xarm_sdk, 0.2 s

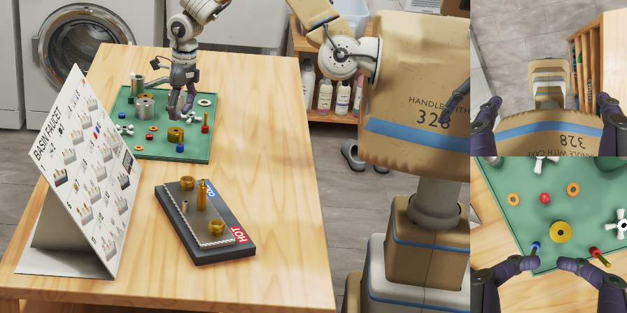R -46 -644 950, 1 0 -100, -96 29 -1, 19, tips 0 -18 130, 0 17 131. L 283 -8 1186, 0 0 -100, 0 -100 0, 126, tips 0 75 146, 0 -74 147. Base. Camera 1666 -344 1810, -87 -8 -48, -13 99 8
right.set_servo_cartesian([-45.5, -643.6, 949.7, -179.2, 0.1, -106.9])
right.set_gripper_position(128)
right.move_thumb(0.0, -18.3, 130.2)
right.move_index(0.0, 17.2, 130.6)
left.set_servo_cartesian([283.2, -7.7, 1186.0, -179.8, 0.2, 0.0])
left.set_gripper_position(850)
left.move_thumb(0.0, 74.6, 146.0)
left.move_index(0.0, -74.0, 146.6)
base.move(0.0, 0.0, 0.0)

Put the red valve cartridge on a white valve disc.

right.set_servo_cartesian([-72.2, -630.5, 947.5, -179.9, 0.0, -108.4])
right.set_gripper_position(129)
right.move_thumb(0.0, -18.4, 130.3)
right.move_index(0.0, 16.6, 130.3)
left.set_servo_cartesian([283.2, -7.7, 1186.0, -179.8, 0.0, 0.0])
